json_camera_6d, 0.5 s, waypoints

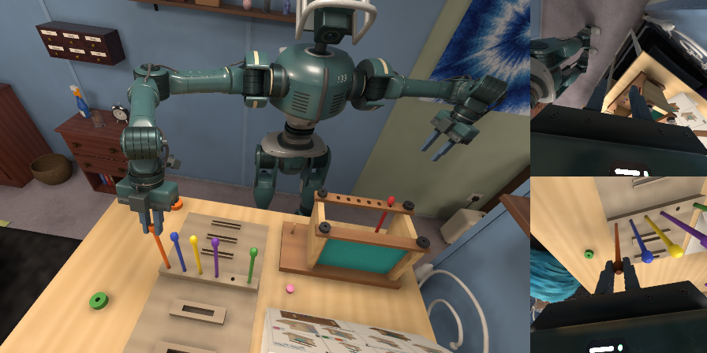R -258 119 556, -12 87 47, 99 16 -4, 17. L 521 -76 764, -29 72 63, 22 69 -69, 39. Base. Camera 719, 9 -72 -69
{"right": {"position": [-0.258, 0.119, 0.556], "rotation": [0.111, -0.458, 0.882, 0.986, 0.160, -0.041], "gripper": 0.017}, "left": {"position": [0.521, -0.076, 0.764], "rotation": [0.932, 0.056, 0.358, 0.222, 0.693, -0.686], "gripper": 0.039}, "base": [0.000, 0.000, 0.000]}

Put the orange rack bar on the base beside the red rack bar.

{"right": {"position": [-0.227, 0.061, 0.520], "rotation": [0.097, -0.476, 0.874, 0.979, 0.205, 0.003], "gripper": 0.000}, "left": {"position": [0.521, -0.076, 0.764], "rotation": [0.932, 0.057, 0.358, 0.222, 0.693, -0.686], "gripper": 0.039}, "base": [0.000, 0.000, 0.000]}
